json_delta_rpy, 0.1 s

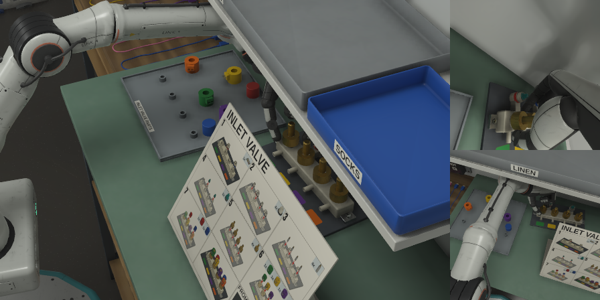R 790 24 67, -12 -42 -90, 95 -31 2, 26, tips 20 33 177, 22 99 178, 9 62 96, -14 60 85, -31 58 77. Base. Camera 407 -1131 1130, 14 72 -68, 98 -22 -3

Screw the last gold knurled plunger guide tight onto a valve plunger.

{"arm": {"position": {"x": -0.8, "y": 0.5, "z": 0.2}, "rotation": {"roll": 0.1, "pitch": 0.2, "yaw": 7.5}, "grip": 0.18, "little": {"little_x": -0.8, "little_y": 1.3, "little_z": 1.2}}}
